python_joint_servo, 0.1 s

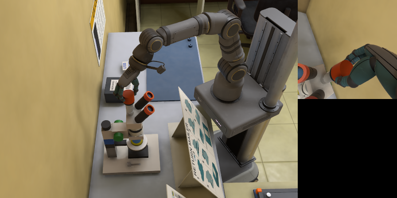R joints 8 11 11 76 3 54 -5, 562 34 414, 4 4 -100, 99 9 4, 35, tips 12 13 104, 18 61 105, 3 61 105. Torso joints 575. Base. Camera 792 702 1225, -27 -59 -76, -89 45 -3
arm.servo_j([0.148, 0.190, 0.183, 1.331, 0.055, 0.938, -0.079])
arm.gripper.move(0.035)
arm.move_thumb(0.012, 0.013, 0.104)
arm.move_index(0.018, 0.061, 0.105)
arm.move_middle(0.003, 0.061, 0.105)
torso.move(0.575)
base.move(0.000, 0.000, 0.000)

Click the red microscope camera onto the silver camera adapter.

arm.servo_j([0.111, 0.209, 0.180, 1.304, -0.032, 0.970, -0.043])
arm.gripper.move(0.020)
arm.move_thumb(0.015, 0.037, 0.098)
arm.move_index(0.017, 0.047, 0.102)
arm.move_middle(0.004, 0.053, 0.103)
